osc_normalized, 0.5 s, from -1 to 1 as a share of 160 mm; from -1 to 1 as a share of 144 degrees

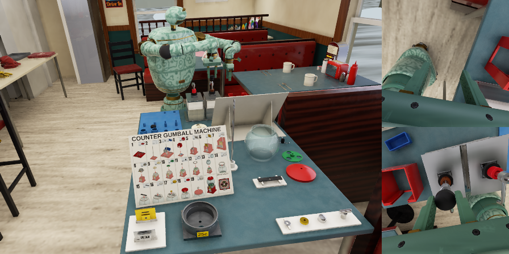R 536 -6 277, 0 1 -100, -49 -87 -1, 34. L 413 265 179, 0 1 -100, 87 -49 0, 56. Base. Camera 1827 -1095 778, -73 51 -46, 59 81 -4

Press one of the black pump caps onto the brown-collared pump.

[-0.003, 0.001, -0.030, -0.001, 0.000, 0.002, 1.00, 0.000, 0.000, 0.000, 0.000, 0.000, 0.000, -0.01, 0.000, 0.000, 0.000]
